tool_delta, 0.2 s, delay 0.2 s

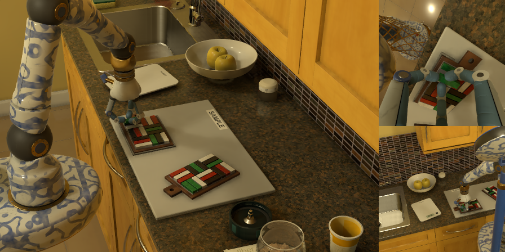R -191 1015 1597, 0 100 0, 94 0 33, 15, tips 0 -15 132, 14 7 133, -14 7 133. Base. Camera 1056, 0 54 84, 100 1 0

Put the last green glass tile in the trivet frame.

R500500506500500503498t500500500i498500499m502500499 B500500500
